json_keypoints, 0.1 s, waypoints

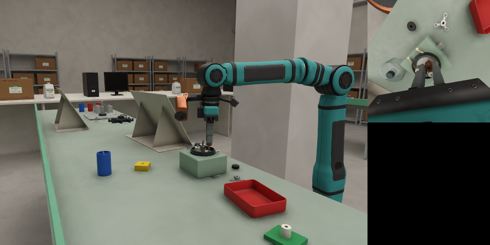R 635 -44 1026, 0 0 -100, 39 92 0, 18. Camera 1079 773 1248, -38 -91 -17, -92 39 0
{"arm": {"points": [634.5, -43.4, 1146.3, 627.3, -61.3, 1026.3, 642.2, -26.4, 1026.2]}}

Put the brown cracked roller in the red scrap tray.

{"arm": {"points": [640.9, -3.9, 1158.1, 637.2, -13.3, 1038.1, 645.0, 5.1, 1038.0]}}
